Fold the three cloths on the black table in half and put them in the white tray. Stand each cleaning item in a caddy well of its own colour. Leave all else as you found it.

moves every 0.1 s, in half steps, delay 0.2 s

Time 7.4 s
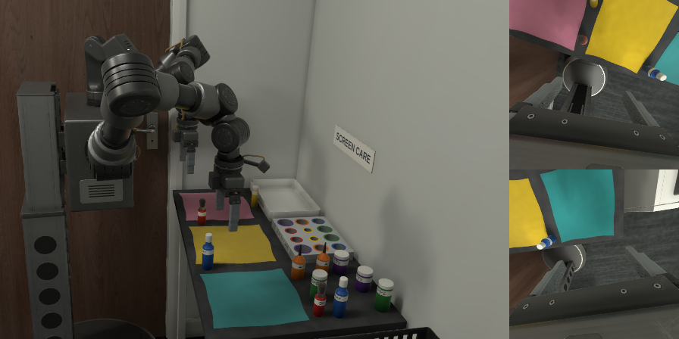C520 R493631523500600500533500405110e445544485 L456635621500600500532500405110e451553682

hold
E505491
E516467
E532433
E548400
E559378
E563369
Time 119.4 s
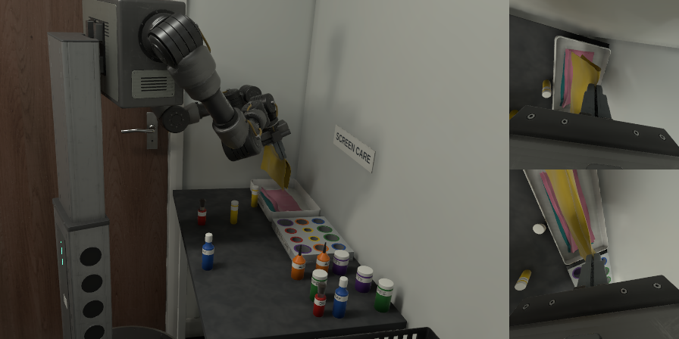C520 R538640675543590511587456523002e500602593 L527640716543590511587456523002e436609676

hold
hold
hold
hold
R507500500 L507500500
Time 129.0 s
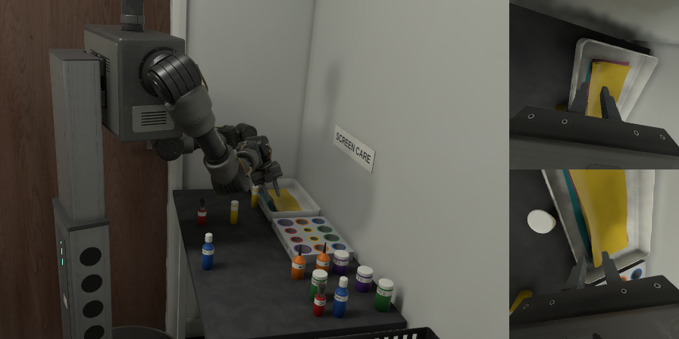C520 R532678671536593509590463523037e493630591 L522678712536593509590463523024e432635674

R496458499500500503500 L496458499500500503500
R497462498500500503500 L496462499499500504500
R497468498498500503500 L498466499
R498476499 L498474499
R497482500 L498484499
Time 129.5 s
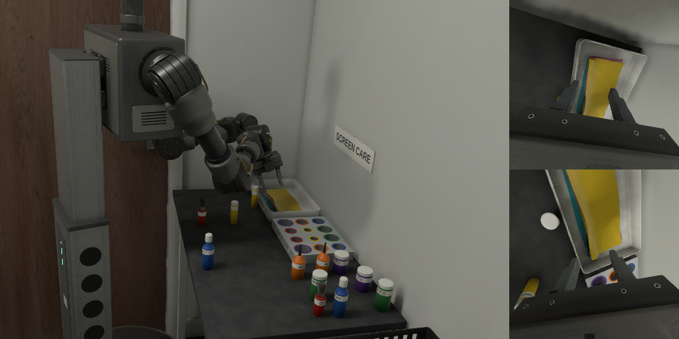C520 R531668670534594509591465523055e494629591 L521668712534594509591465523055e433634675

R497490500 L499492502
L500496500
hold
hold
R500498500
R500490500e500490500 L500490500e500488500
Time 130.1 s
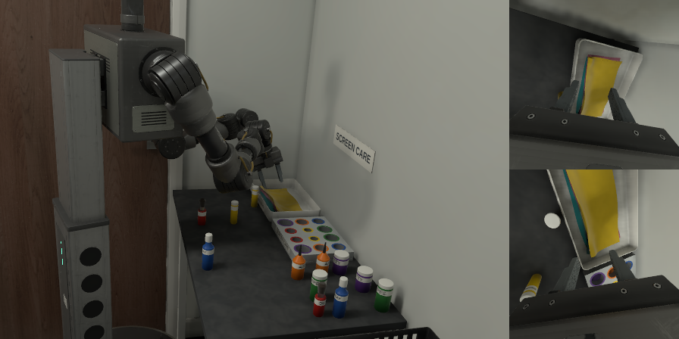C520 R531665670533594508591466523055e495628592 L521665712534594509591465523055e433634676

R500474500e500472500 L500474500e500472500
R500458500e500460500 L500458500e500460500
R500448500e502456501 L498450499e502456501
R500450500e502456501 L498448499e502456501
R500454500e500458500 L500452500e502456501
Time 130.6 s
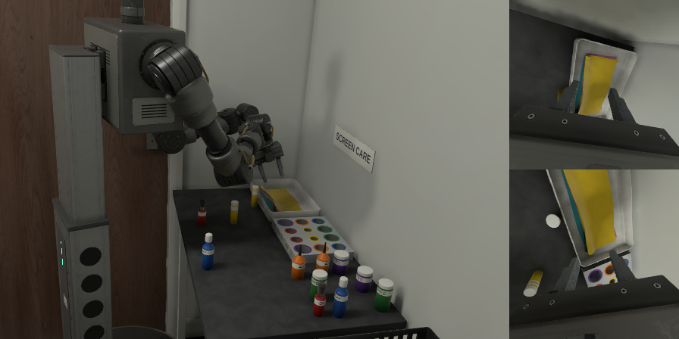C520 R531658671533594508591466523055e495623592 L521658712534594509591465523055e434629676

R500462500e498460499 L499462502e500458500
R498478499e497466498 L500478500e497466498
Re498484499 Le497484500
hold
hold
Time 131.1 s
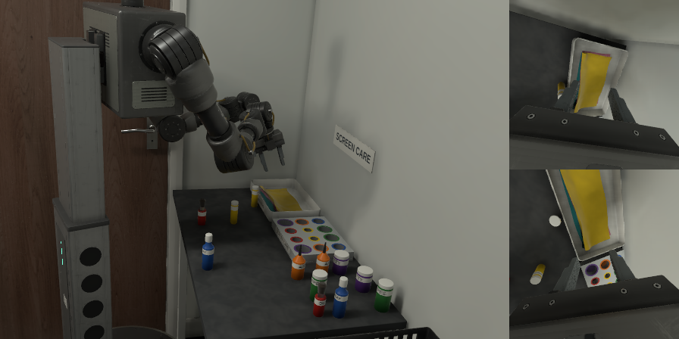C520 R531648670533594508591466523055e495612592 L521648712534594509591465523055e434617676

hold
hold
R501498498502500501500
R502498497503504502500
R505500494506510505500
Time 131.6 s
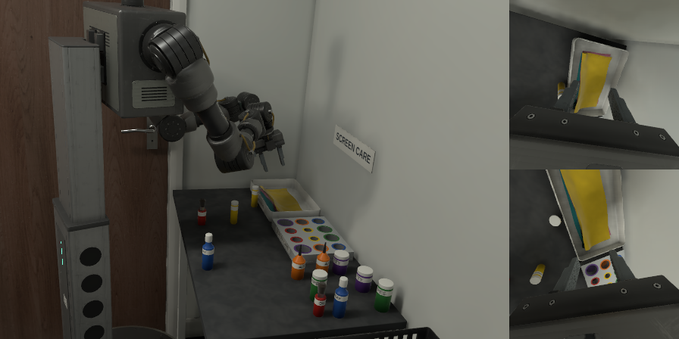C520 R531648670533594508591466523055e495612592 L521649712534594509591465523055e433617676

R511500489511516509500
R519502479514522511500
R526504469519528512500
R536506457522536514500
R544508443523544515500
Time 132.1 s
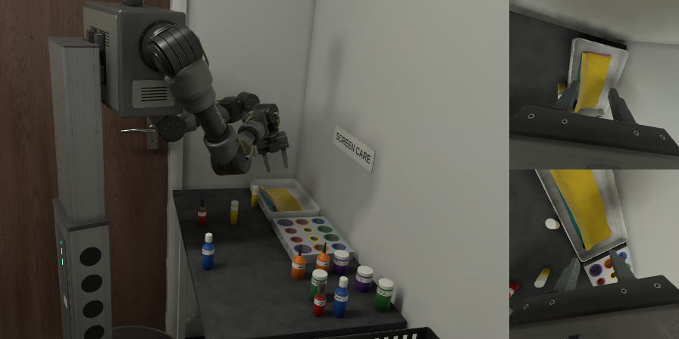C520 R534649667528595513595471507055e493614590 L520649712534594509591465523055e433617676

R550512428523550515500
R558518408523556515500
R562524386522560514500
R561526365520564510500
R558530345517566508500e454528445
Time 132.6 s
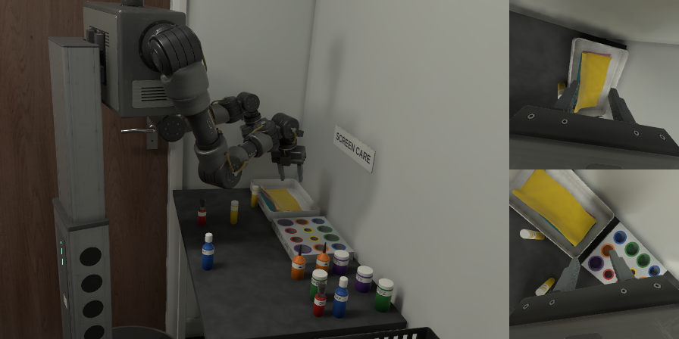C520 R547652647522595524590489459055e485620581 L520649712534594509591465523055e433617676

R552532328515568507500
R540532314512568504500
R529526308507566500500
R517520307501562498500
R505516310500558497500
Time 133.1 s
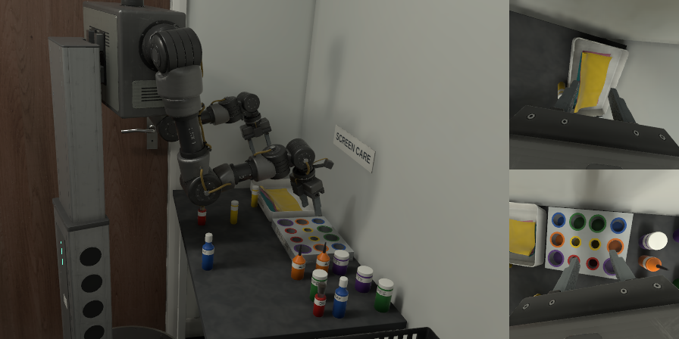C520 R560660602531593522550504413055e473627568 L521649712534594509591465523055e433617676

R494510321498552496500
R486504338496548495500
R482498363494540495500
R483496391494530495500
R485494421495522496500
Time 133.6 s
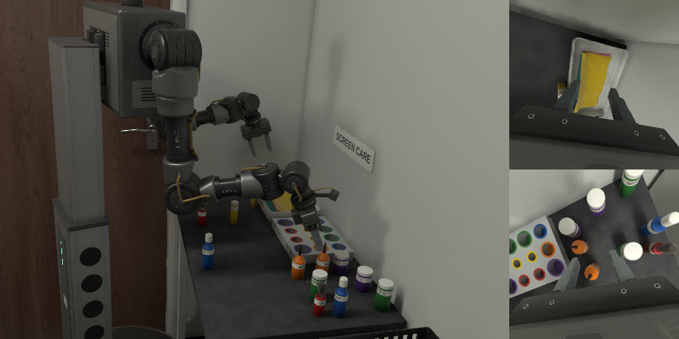C520 R559663555540592504502503400055e462630557 L521648712534594509591465523055e433617676

R491496450497514498500
R496498479
R499500494
hold
hold
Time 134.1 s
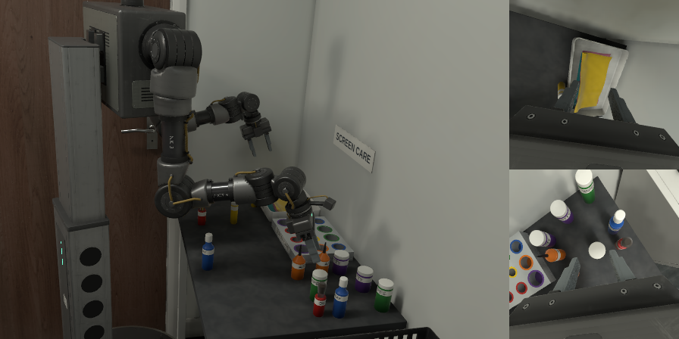C520 R556662540542591495488500401055e458630552 L521649712534594509591465523055e433617676

R499508502500500500508
R499518502
R499526502
R500528503
R500524503
R500518500
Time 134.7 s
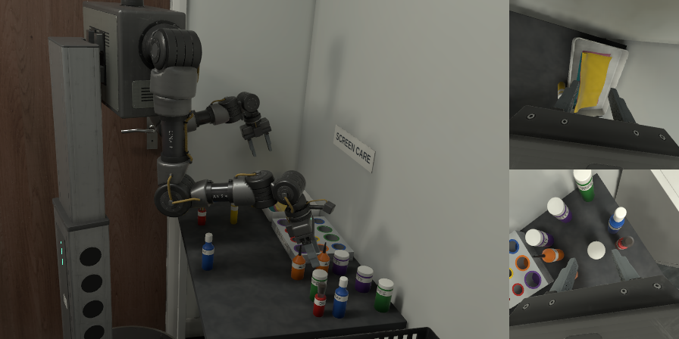C520 R556666540542591495488500401063e458630554 L520648712534594509591465523055e433617676

R498510499
hold
R500500500
hold
hold
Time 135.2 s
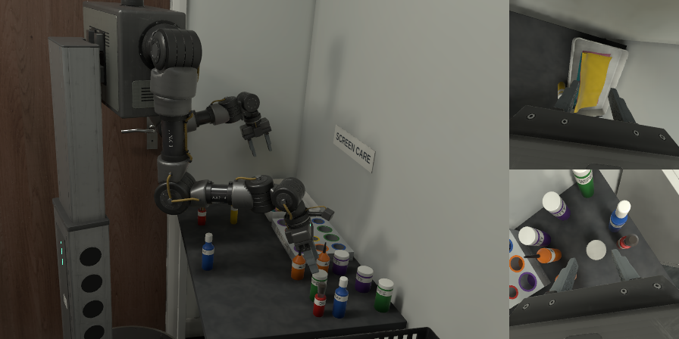C520 R556670540542591495488500401063e457630557 L520648712534594509591465523055e433617676

R502506497
R508516493
R510524493
R514526495
R514528495
R514528495
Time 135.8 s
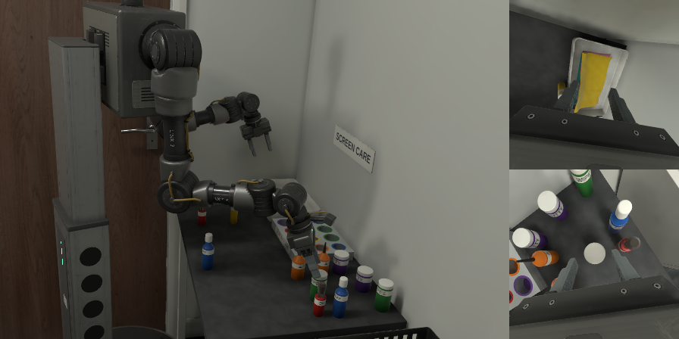C520 R557674539542591495488500401063e459630559 L520648712534594509591465523055e433617676

R511524499
R507516498
R504508498
hold
hold
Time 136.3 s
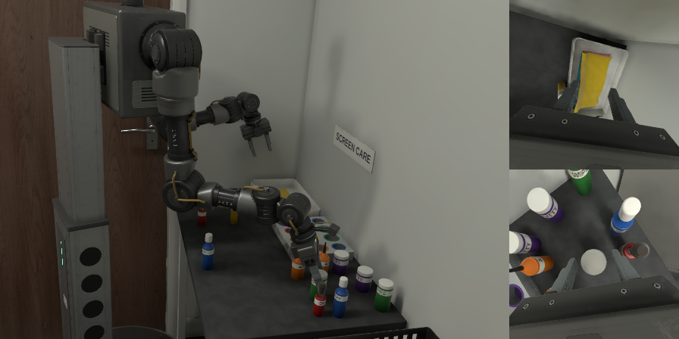C520 R560680538542591495488500401063e462629561 L521649712534594509591465523055e433617676

hold
R499500502498500499495
hold
R500500500
R500500500500500500495
R500500500
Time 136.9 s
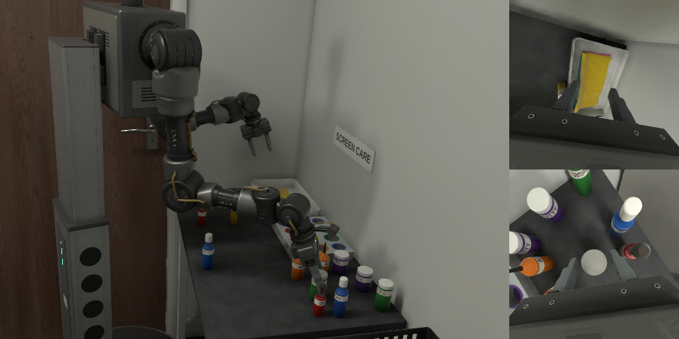C520 R560680538542590495488500401058e462629561 L520649712534594509591465523055e433617676

R500500500502500501495
hold
R500500500500500500495
hold
R500498500500500500495
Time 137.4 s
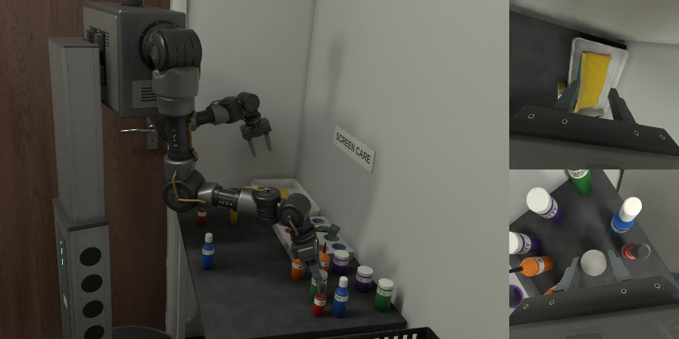C520 R560680538542591495488500401043e463629561 L521649712534594509591465523055e433617676

hold
R500500500500500500495
hold
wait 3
R500490500
R500480500
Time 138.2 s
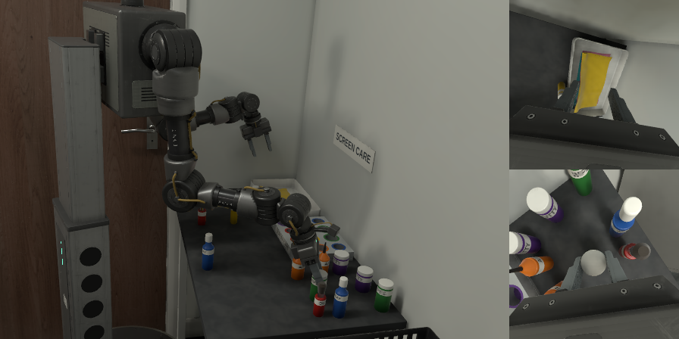C520 R560680538542591495488500401041e462629561 L520649712534594509591465523055e433617676

R500468500
R498458499
R498448499
R500440500
R502430501
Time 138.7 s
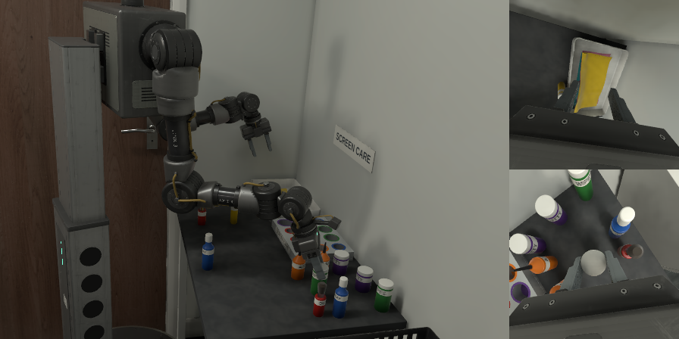C520 R560674538542591495488500401041e462630559 L521649712534594509591465523055e433617676

R500424503
R501424511500498500500
R505430526500496500500
R509452547500492500500
R512472567500490500500
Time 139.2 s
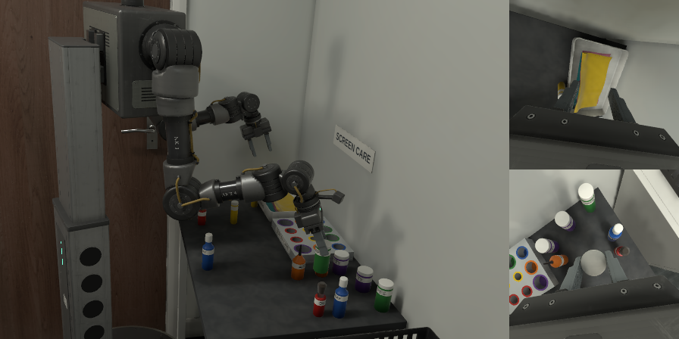C520 R561655539542591495489500401041e464630547 L521649712534594509591465523055e433617676

R513488581500488500500
R515498582500486500500
R515502582502486501500
R515502582502488501500
R513502581500488500500
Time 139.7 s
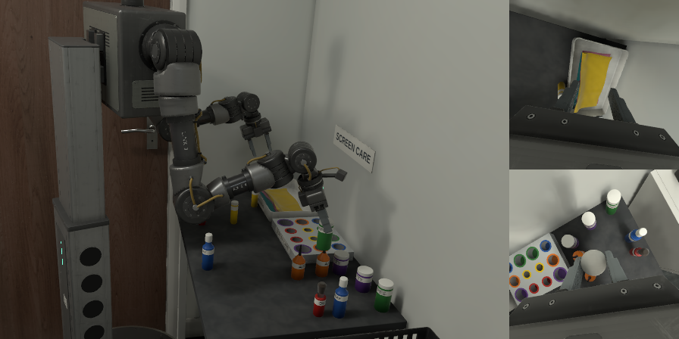C520 R564648556542591498498499400041e472628540 L521649712534594509591465523055e433617676

R513502581501486498500
R513502581501486498500
R512500583500488500500
R513500581500488500500
R513502581502486501500
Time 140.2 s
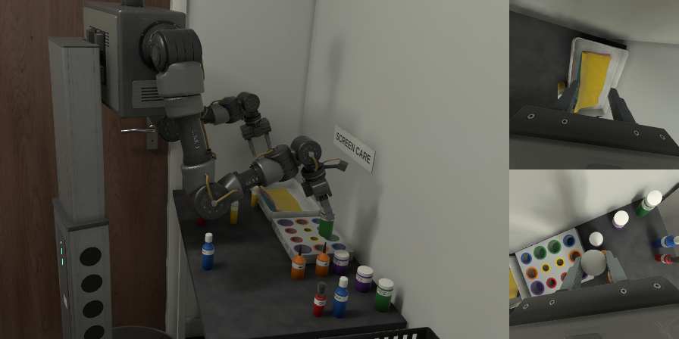C520 R568649578542591504510499400041e480627544 L521648712534594509591465523055e433617676

R513502581502486501500
R513500581501488498500
R513500581501488498500
R512502580500486500500
R512502580500486500500
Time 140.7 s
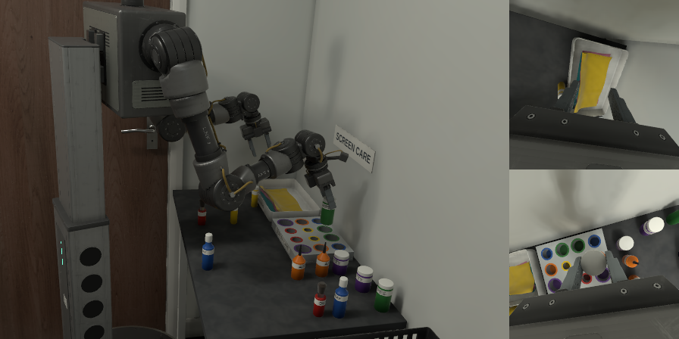C520 R572650600541591508521499402041e489624553 L521649712534594509591465523055e433617676

R512502580500488500500
R512504580502488501500
R512512577503488500500
R509532560501490498500
R507552540500494500500
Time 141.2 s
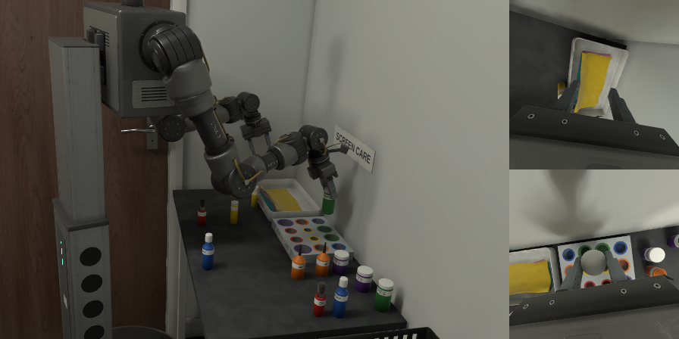C520 R576651622540591513533499405041e496620567 L521649712534594509591465523055e433617676

R504562518500496500500
R500558503
R498550496
R498542499
R498530499
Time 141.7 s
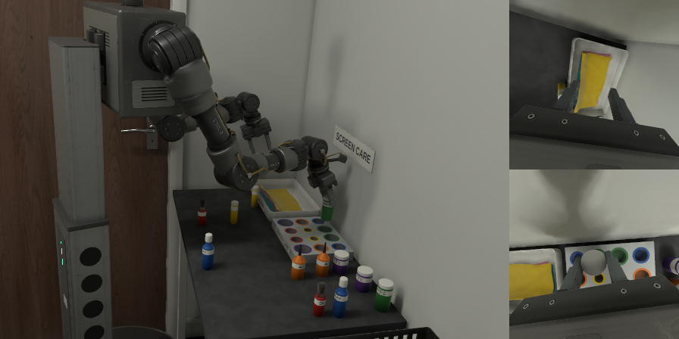C520 R578664632539591515538499407041e497618573 L521649712534594509591465523055e433617676

R498520499
R498510499
hold
hold
R500500500
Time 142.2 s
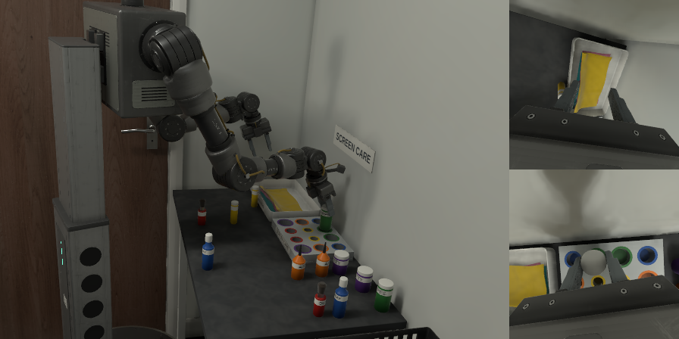C520 R578671631539591515538499407041e496618574 L521649712534594509591465523055e433617676

R500500500
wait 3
R500502500
R499504502
R499506502
R499508502
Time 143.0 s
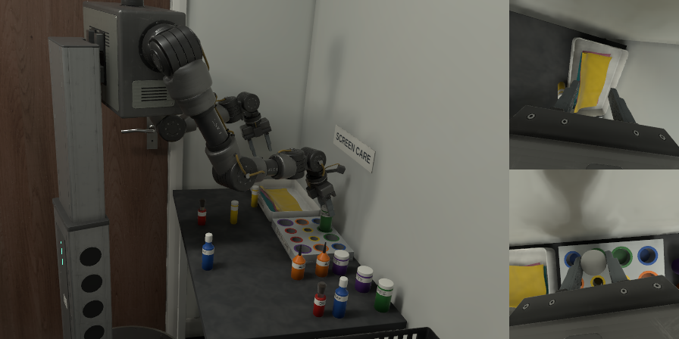C520 R578672631539591515538499407041e496618574 L521649712534594509591465523055e433617676

R500508500
R500506500
R500508500
R500512500
R500514500
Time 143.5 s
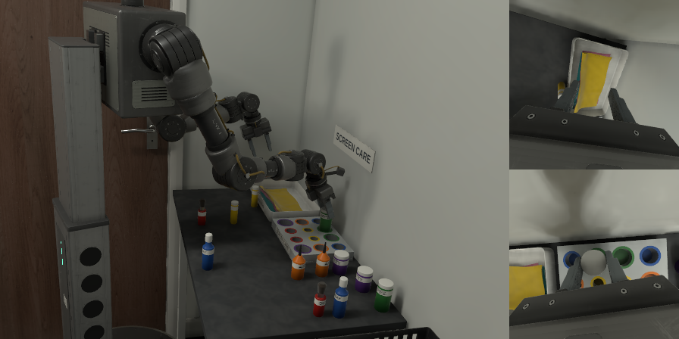C520 R578674632539591516538500407041e496618574 L521649712534594509591465523055e433617676

R500512500
R500512500
R500512500
hold
hold
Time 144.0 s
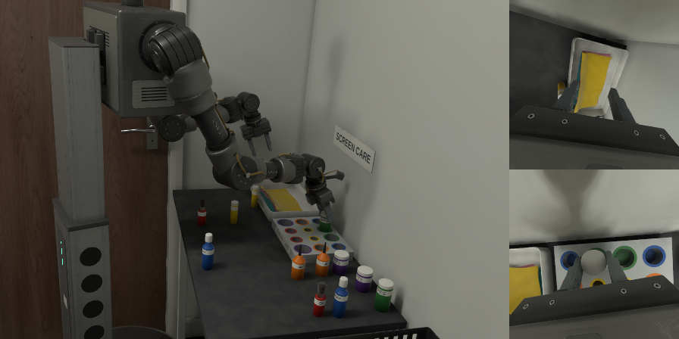C520 R578678632539591515538499407041e496618575 L521649712534594509591465523055e433617676

R498502499
hold
hold
R498502499500500500510
hold
R500502500
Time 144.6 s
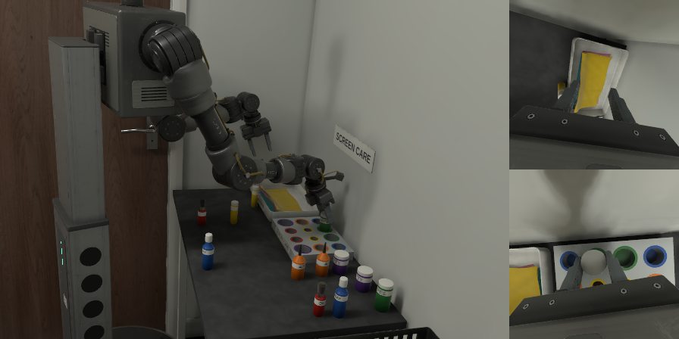C520 R578678632539591516538500407041e496618575 L520649712534594509591465523055e433617676

hold
hold
hold
R496490499
R492482497
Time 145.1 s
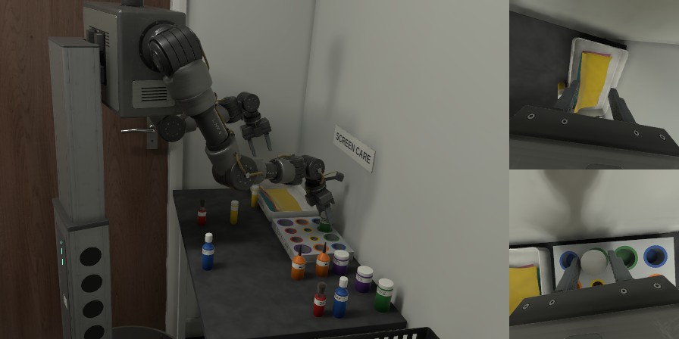C520 R578678632539591516538500407051e496618575 L521649712534594509591465523055e433617676

R489476494
R486472495
R488468496
R491464495500500500506
R491460495
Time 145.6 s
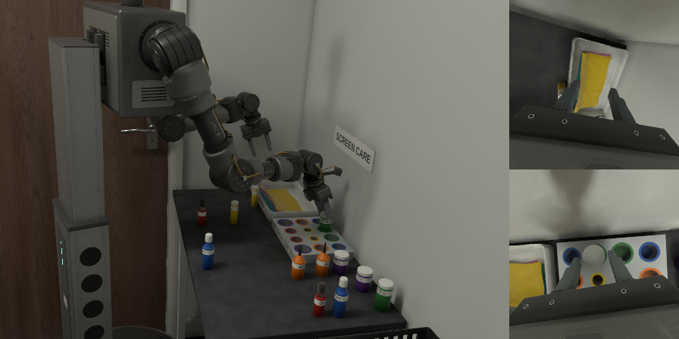C520 R575673631540590516538500407051e494620573 L520649712534594509591465523055e433617676

R492456491
R492458474499504502500
R494468455499508502500
R496482436500510500500
R498494420502510501500
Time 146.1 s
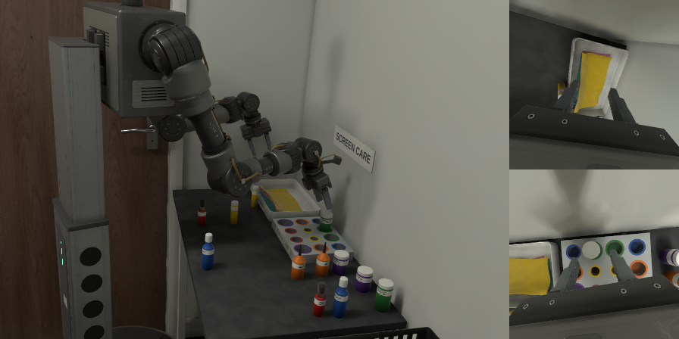C520 R573662627539591515536499407057e493621569 L520649712534594509591465523055e433617676

R500500414500512503500
R499500413499514502500
R497500412499514502500
R497500412499512502500
R497500412499512502500
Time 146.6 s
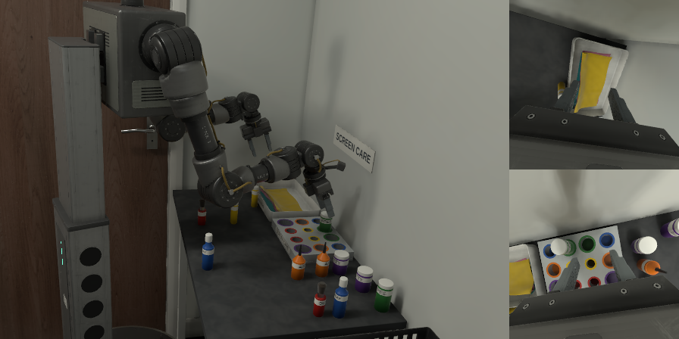C520 R572660605540591511526500403057e487625559 L521649712534594509591465523055e433617676

R500500412500514500500
R500500412500514500500
R497500412499512502500
R497500412499512502500
R499500413499514502500
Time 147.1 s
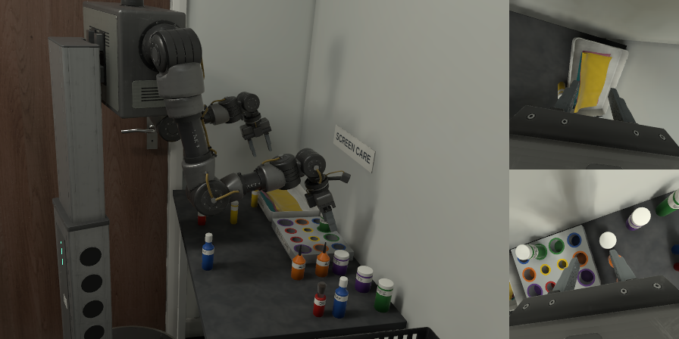C520 R571660581540592506514501401057e479627552 L520648712534594509591465523055e433617676

R497502412499514502500
R497500412499514502500
R499500413499512502500
R499500413497512500500
R499498413499514502500
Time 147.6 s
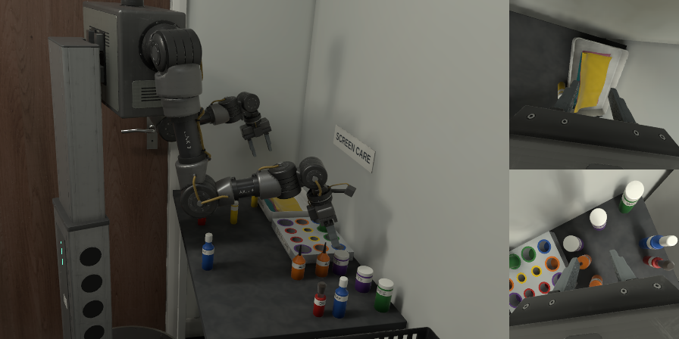C520 R570660557539592501502501400057e474628551 L520648712534594509591465523055e433617676

R498498410499514502500
R498500418500512500500
R497502422499512502500
R497506432499510502500
R499512442497508500500
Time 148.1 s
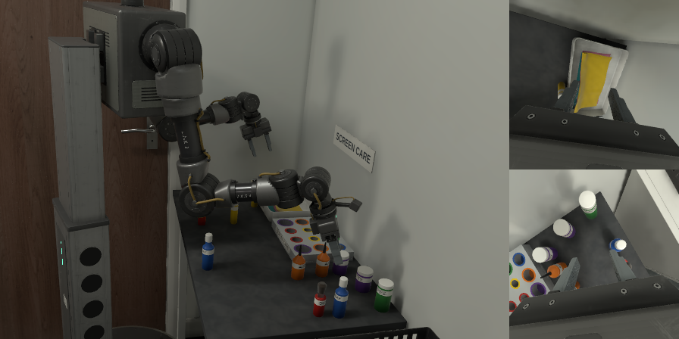C520 R569660534538593497491501400057e475628552 L521648712534594509591465523055e433617676

R499528459498506499500
R499542474500504500500
R500544490
R498538499
R497530500
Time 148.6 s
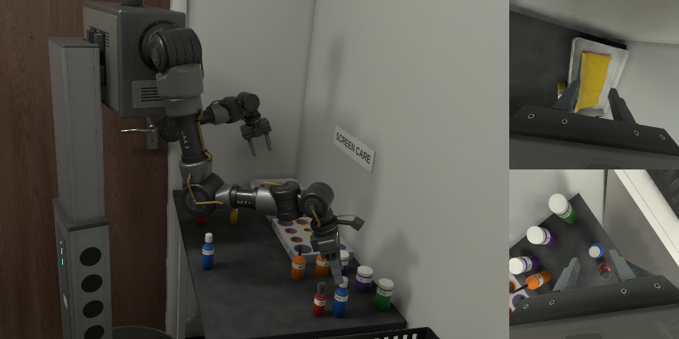C520 R569667522537593495485500401057e477628552 L520648712534594509591465523055e433617676

R497520500
R500510500
hold
hold
hold
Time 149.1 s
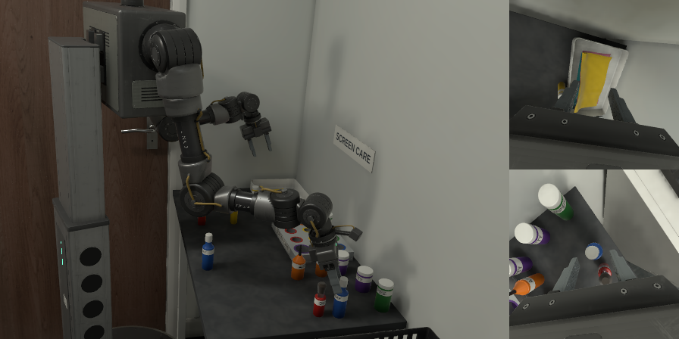C520 R569673522537593494485500401057e476628553 L520648712534594509591465523055e433617676

hold
R503508500
R507516498
R510524497
R511528496
R512530497
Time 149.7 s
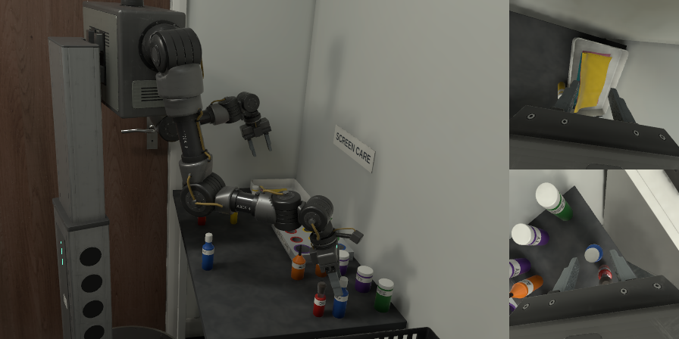C520 R570676522537593494485500401057e477628552 L520648712534594509591465523055e433617676

R511528499
R508522499
R506516499
R503508500
hold
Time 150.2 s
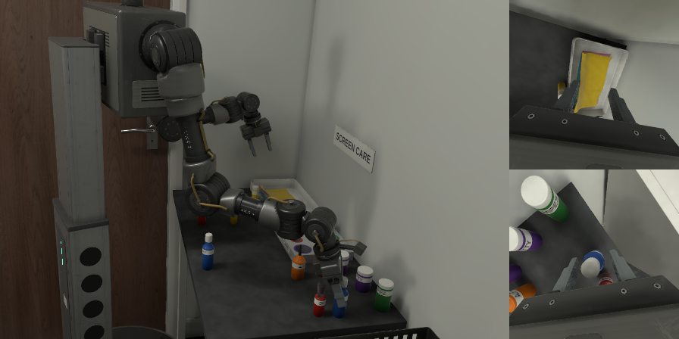C520 R573683521537593494485500401057e480627552 L521649712534594509591465523055e433617676

R500500500
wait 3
R500500500500500500495
hold
hold
R500498500500500500495
hold
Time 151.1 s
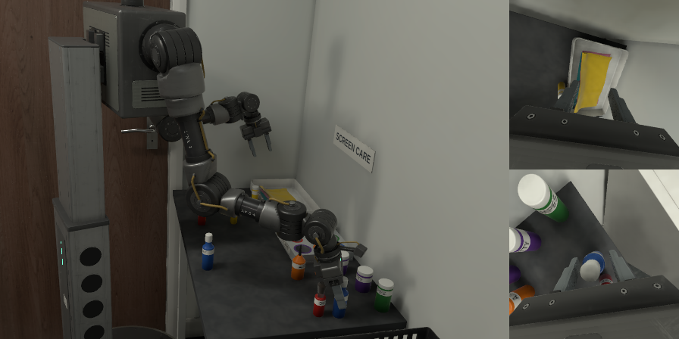C520 R573684521537593494485500401051e480627551 L521649712534594509591465523055e433617676

R500500500500500500495
hold
R500500500500500500495
hold
R498500499500500500495
